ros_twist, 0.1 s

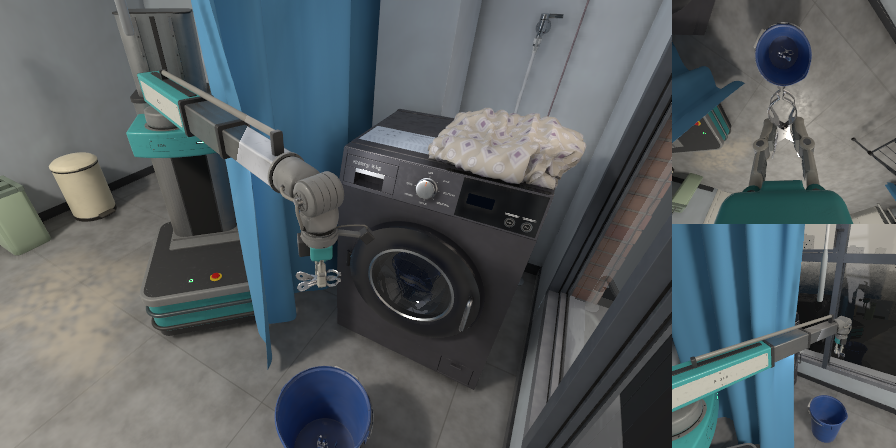R 837 365 784, 1 0 -100, 100 -7 1, 17. Camera 1363 263 1292, -79 20 -57, 24 97 1

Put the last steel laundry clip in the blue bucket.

twist: {linear: {x: 0.001, y: 0.000, z: -0.101}, angular: {x: 0.00, y: 0.00, z: 0.00}}
gripper: {position: 0.014}
